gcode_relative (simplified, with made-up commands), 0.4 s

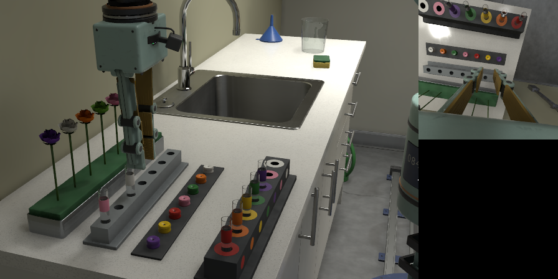R 971 169 170, -2 0 -100, 64 77 -2, 34. Base. Camera 1194 1057 562, -35 -86 -38, -93 37 0

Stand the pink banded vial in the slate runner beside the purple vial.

G91 G1 X59.0 Y-0.8 Z-15.3 A0.0 B0.0 C0.0 S34.1
